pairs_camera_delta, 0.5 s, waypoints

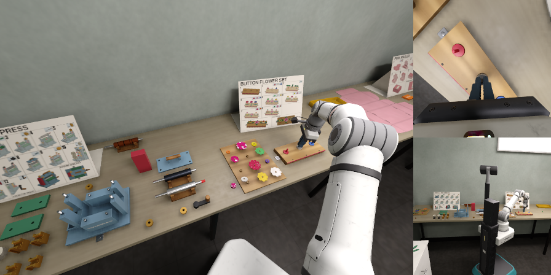R 503 37 839, -1 70 71, 22 -69 69, 5. Base. Head 38 45. Camera 675, 0 -70 -71

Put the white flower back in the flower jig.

position x=+0 y=+4 z=+5 rotation rx=+0.1 ry=+0.0 rz=-0.5 grip=+12 | base forward=+1 left=+0 turn_left=+0.0 | head pan=-0.8 tilt=-0.1
